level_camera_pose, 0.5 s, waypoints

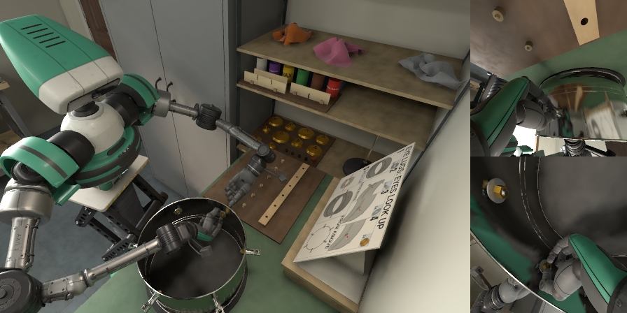R -44 722 498, 55 1 84, 10 99 -7, 5, tips 17 30 106, 18 56 109, 6 43 74, -10 40 66, -21 39 60. L -16 718 535, -55 0 -84, 33 -92 -22, 0, tips 17 -39 124, 17 -53 125, 6 -45 63, -10 -43 56, -22 -42 51. Base. Camera 833, 0 68 73, 100 0 0
R489680374555501584510599493005t500500500i500500500m500500500r500500500l500500500 L496680384445500416533408478000t500500500i500500500m500500500r500500500l500500500 B500500500

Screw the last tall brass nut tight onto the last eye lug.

R489680375554501584474595516000t501508497i502492494m500500494r500500494l501501495 L496680383445500416471406519000t500488495i502513495
